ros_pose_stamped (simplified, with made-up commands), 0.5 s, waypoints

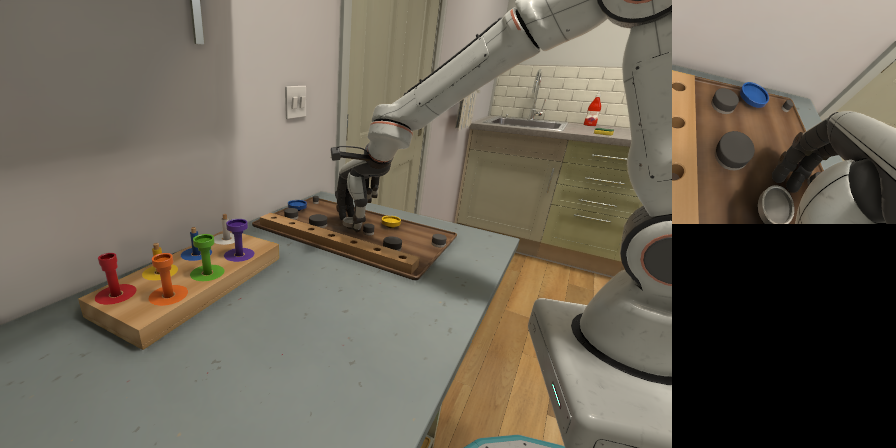R 595 -285 886, 2 -3 -100, 54 -84 3, 52, tips 21 30 176, 34 103 178, 9 104 177, -14 57 93, -30 56 84. Base. Camera 405 593 1248, 24 -89 -39, -96 -27 3
pose: {position: {x: 0.5946, y: -0.2845, z: 0.8857}, orientation: {x: 0.959, y: 0.282, z: 0.007, w: 0.015}}
gripper: {position: 0.0520}
thumb: {thumb_x: 0.0211, thumb_y: 0.0299, thumb_z: 0.1761}
index: {index_x: 0.0338, index_y: 0.1029, index_z: 0.1775}
middle: {middle_x: 0.0089, middle_y: 0.1036, middle_z: 0.1775}
ring: {ring_x: -0.0138, ring_y: 0.0575, ring_z: 0.0935}
little: {little_x: -0.0305, little_y: 0.0555, little_z: 0.0843}
base: {forward: 0.0000, left: 0.0000, turn_left: 0.000}

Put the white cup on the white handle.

pose: {position: {x: 0.5954, y: -0.2847, z: 0.8839}, orientation: {x: 0.959, y: 0.282, z: 0.007, w: 0.015}}
gripper: {position: 0.0250}
thumb: {thumb_x: 0.0216, thumb_y: 0.0415, thumb_z: 0.1755}
index: {index_x: 0.0334, index_y: 0.0955, index_z: 0.1777}
middle: {middle_x: 0.0089, middle_y: 0.0956, middle_z: 0.1773}
ring: {ring_x: -0.0138, ring_y: 0.0575, ring_z: 0.0910}
little: {little_x: -0.0295, little_y: 0.0560, little_z: 0.0818}
